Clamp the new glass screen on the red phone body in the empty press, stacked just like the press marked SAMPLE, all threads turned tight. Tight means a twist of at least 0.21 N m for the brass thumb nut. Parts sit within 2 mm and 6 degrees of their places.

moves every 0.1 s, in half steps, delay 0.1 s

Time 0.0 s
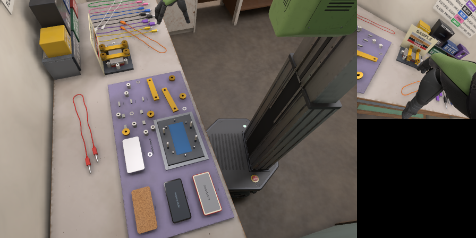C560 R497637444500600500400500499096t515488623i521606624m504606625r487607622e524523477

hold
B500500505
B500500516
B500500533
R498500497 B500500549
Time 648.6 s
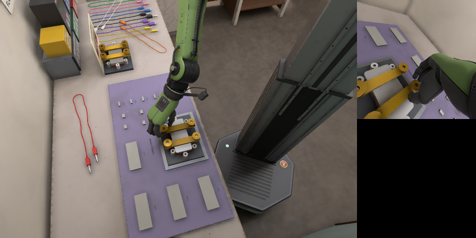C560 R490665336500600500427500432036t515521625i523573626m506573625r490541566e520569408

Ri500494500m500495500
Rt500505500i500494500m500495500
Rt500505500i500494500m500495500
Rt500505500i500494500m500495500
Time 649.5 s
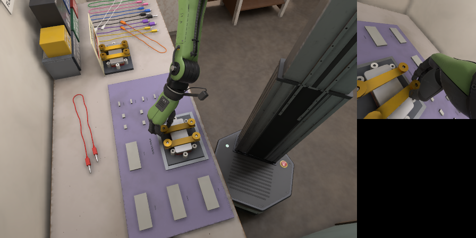C560 R490665336500600500427500432021t515529625i524565626m506565625r490541566e520569408

Rt505537482i496476491m499481491r500500497
Rt504530487i497481493m499485493r500500497
Ri498480493
Rt505529488i498482493m499486494r500500497
hold
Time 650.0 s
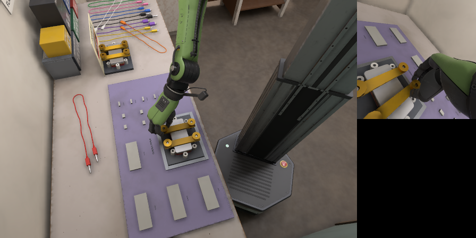C560 R490665336500600500427500432018t514530624i525563626m506563625r490541561e520569408

R500500500500504500500r500501497
R500500500502526499500r500501497
R500500500502552499500
R500500500501564497500t506533485i497480493m500485493r500501498
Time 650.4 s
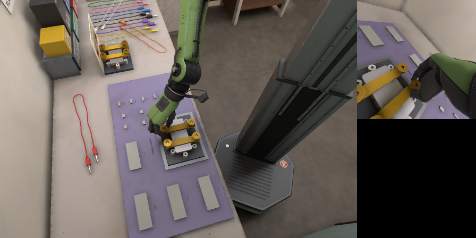C560 R490665336501600501419501441018t513530624i524563625m505563625r490542557e521570408

R500498500502566499500t508537482i496479492m500483492
R499498498502568499500t512541479i496478491m499480490r499501499
R500500500502568499500m499479490
R498500504502568499500i497482492
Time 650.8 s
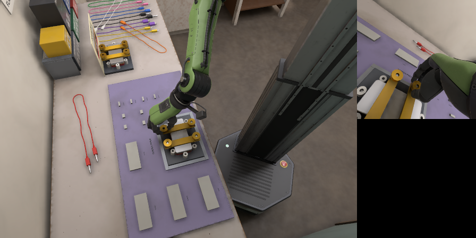C560 R490665335502600500401502485016t511530624i524558625m505565625r490543556e527580405

R498500504500568500500t513541479m499477489
R498500504501568502500
R499500506503564501500t519541478i496486493m498475487
R499500506503542501500i495485493m506480490
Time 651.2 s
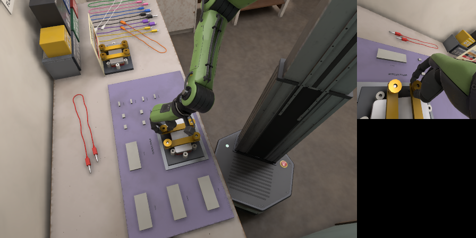C560 R490665335502600499405502531012t505532623i525556624m498563625r489543556e532591397

hold
Rt522538479i494484492m506479489
Rt523539479m504476488
hold
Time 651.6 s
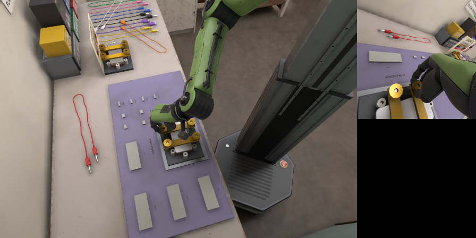C560 R490665334502600499409502542012t504533622i524557624m499564625r489543556e533594393

Rt524540478m507478488
R502498503500500500500
Rt525540478
hold
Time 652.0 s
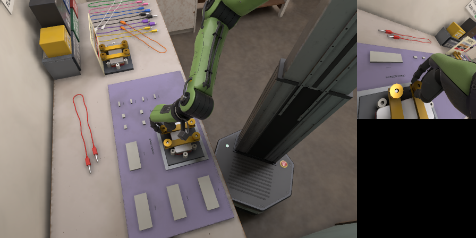C560 R490665334502600499409502541013t504533622i523557624m498564625r489543556e533594393

R501500504
Rt519536483i498485493m507478489
Rt510516496i499493498m503491497
Rt500499500i499500500m499500500
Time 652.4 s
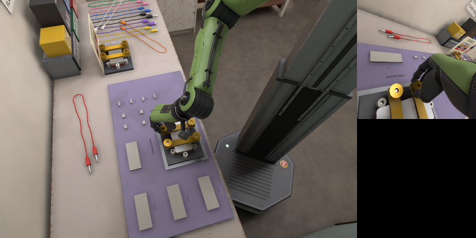C560 R490665335502600499409502541014t507532623i524558624m504565625r489543556e533594393

Rt498498500i499501500m495500500
Rt499497499i499503499m498502499
R502500503t501497500i500504500m498503500
Rt505490500i499512500m500511499r500499504
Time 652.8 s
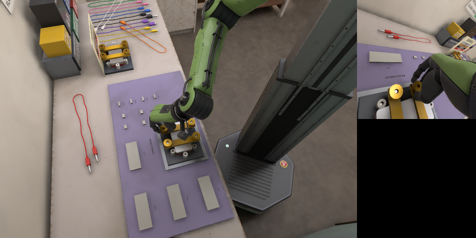C560 R490665334502600499409502542020t504529622i524560624m499567625r489543556e533594393

Rt507492501i500513500m504509500r500499505
Rt508495501i499513500m506504500r500499505
Ri500504501m505498501r501499505
Rt503500501i500499501m504497500r501499505
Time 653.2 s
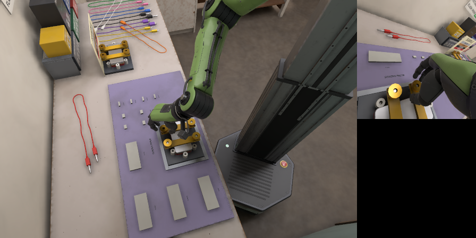C560 R490665335502600499409502542039t512521623i523575625m503575625r489542561e533594393

Rt502500501
Rr500499502
hold
Rr500500501
hold
R501498504500486500500
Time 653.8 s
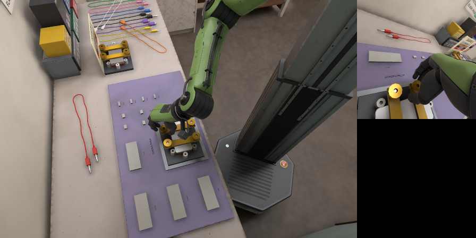C560 R490665335502600499409502542036t515521625i523572625m506572625r490540566e533594393

R501496509500466500500
R501494509502452499500
R502494503500448500500
R503496501500448500500
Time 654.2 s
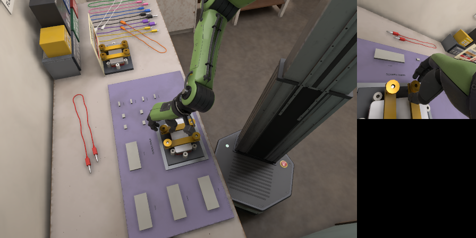C560 R490664336502600500403502523037t515521625i523572625m506572625r490541566e532589398

R502500499500448500500
R502502499500448500500
R500504500500450500500
R501504502500450500500
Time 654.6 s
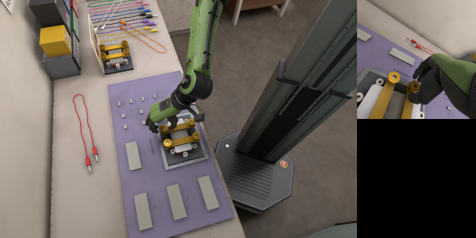C560 R490664336502600501401502486037t515521625i523572625m506572625r490541566e527581405

R501504502497450499500
R500504500497464499500
R500502500
hold
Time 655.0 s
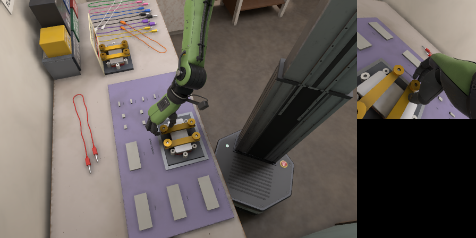C560 R490665336501600501411502454037t515521625i523572625m506572625r490541566e523574408

hold
hold
Rt500505500i500496500m500496500
Ri500495500
Rt500505500i500495500m500495500
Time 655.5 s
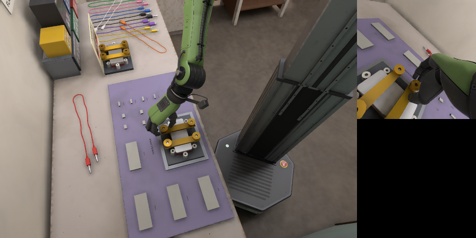C560 R490665336502600501412502453035t515522625i523572625m506572625r490541566e523574408

Rt500505500i500495500m500495500
Rt500505500i500495500m500495500
Rt500505500i500495500m500495500
Rt500501500i500499500m501500500
